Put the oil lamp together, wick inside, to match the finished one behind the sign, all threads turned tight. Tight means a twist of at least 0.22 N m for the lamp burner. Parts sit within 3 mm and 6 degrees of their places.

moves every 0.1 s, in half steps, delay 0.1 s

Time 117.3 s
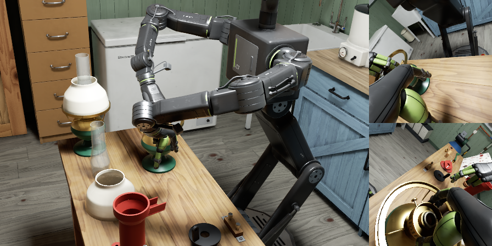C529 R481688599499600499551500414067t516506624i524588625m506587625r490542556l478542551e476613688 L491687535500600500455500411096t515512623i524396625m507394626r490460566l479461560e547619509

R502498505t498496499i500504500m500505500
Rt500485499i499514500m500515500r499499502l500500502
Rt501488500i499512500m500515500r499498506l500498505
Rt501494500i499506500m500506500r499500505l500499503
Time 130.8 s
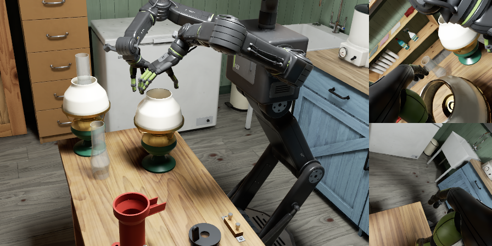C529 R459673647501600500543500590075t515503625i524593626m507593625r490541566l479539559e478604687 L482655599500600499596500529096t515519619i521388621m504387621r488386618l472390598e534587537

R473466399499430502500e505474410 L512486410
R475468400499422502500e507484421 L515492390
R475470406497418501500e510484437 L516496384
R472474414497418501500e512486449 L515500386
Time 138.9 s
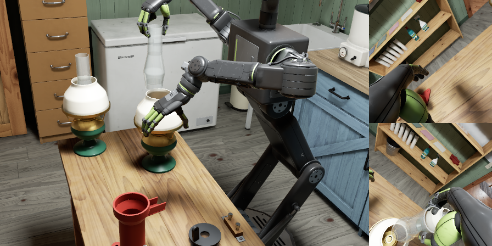C529 R479604597499600499411499455043t515517624i523574625m506575625r490543556l478542551e495572684 L490662536500600500596500530096t515519619i521388621m504387621r488386618l472390598e576602498

R507502503
hold
hold
hold
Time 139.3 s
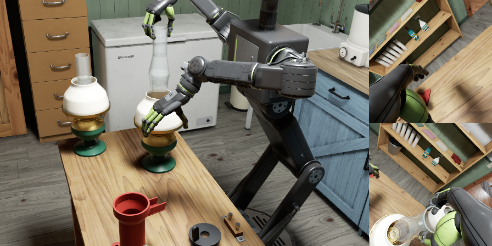C529 R482605598500600499411500454043t515517624i523574625m506575625r490543556l478542551e495572685 L490662536500600500596500530096t515519619i521388621m504387621r488386618l472390598e576602499

hold
R494514504501500496500
R488534504500500494500
R490550505
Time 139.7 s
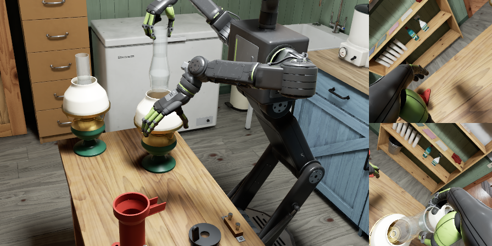C529 R481606598501600500411501454043t515517624i523574625m506575625r490543556l478542551e495572685 L490662536500600500596500530096t515519619i521388621m504387621r488386618l472390598e576602498

R496554505e489516506
R503548503
R505538504
R503534503
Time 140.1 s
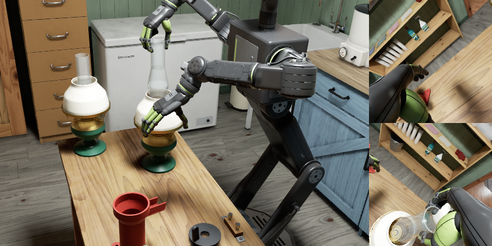C529 R480618598503600500411503454043t515517624i523574625m506575625r490543556l478542551e492576687 L490662536500600500596500529096t515519619i521388621m504387621r488386618l472390598e576602498

R501534503
R501530503
R502522501
R502512501
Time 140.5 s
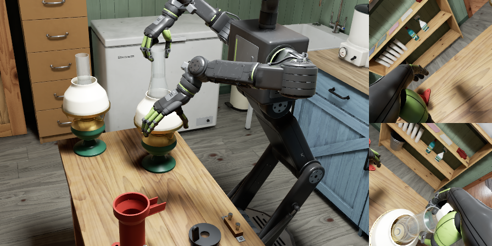C529 R480625598503600500411502454043t515517624i523574625m506575625r490543556l478542551e490579687 L490662536500600500596500530096t515519619i521388621m504387621r488386618l472390598e576602498

hold
hold
R503496503
R503498503
R503508503
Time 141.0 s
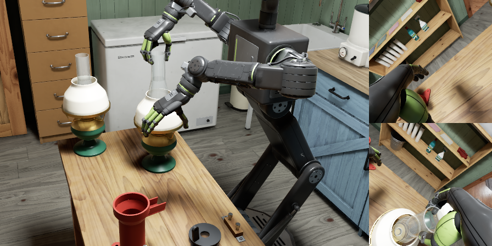C529 R480627598503600500411502454043t515517624i523574625m506575625r490543556l478542551e489579687 L490662536500600500596500530096t515519619i521388621m504387621r488386618l472390598e576602498

R506520502
R506526502
R504528501
R501526503
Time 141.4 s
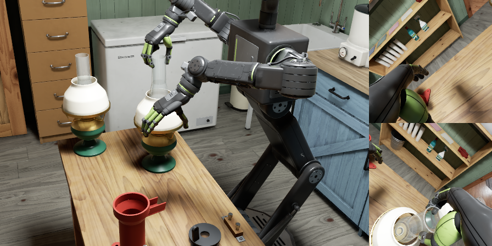C529 R481631598503600500411502454043t515517624i523574625m506575625r490543556l478542551e488581686 L490662536500600500596500530096t515519619i521388621m504387621r488386618l472390598e576602498

R501520503
R503514503
R503510503
R501506503
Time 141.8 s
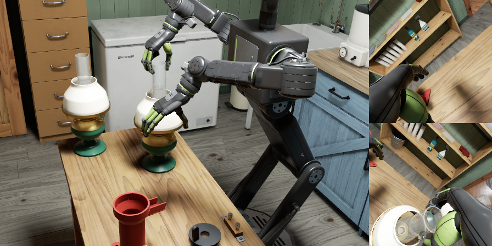C529 R481637598503600500411502454043t515517624i523574625m506575625r490543556l478542551e487583686 L490662536500600500596500530096t515519619i521388621m504387621r488386618l472390598e576602498

hold
hold
hold
R501502503
